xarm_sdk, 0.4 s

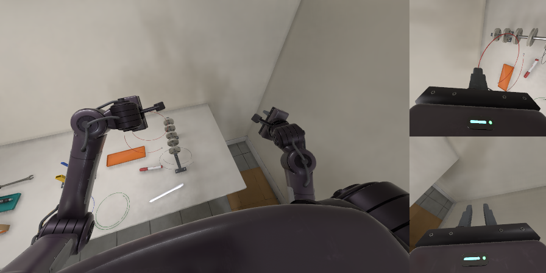R 481 -376 390, 83 -25 -50, 36 -44 82, 26. L 598 120 429, 76 4 -65, -65 -3 -76, 0. Base. Camera 125 -18 846, 57 -15 -81, -26 -97 0
right.set_servo_cartesian([481.1, -375.9, 390.5, 121.0, -16.0, 63.5])
right.set_gripper_position(201)
left.set_servo_cartesian([598.2, 119.6, 428.9, -130.5, 0.3, -87.3])
left.set_gripper_position(0)
base.move(0.0, 0.0, 0.0)

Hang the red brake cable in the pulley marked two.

right.set_servo_cartesian([481.5, -376.8, 389.9, 121.1, -16.0, 63.5])
left.set_servo_cartesian([605.5, 39.6, 419.0, -131.9, 0.6, -87.8])
base.move(0.0, -0.1, 0.0)
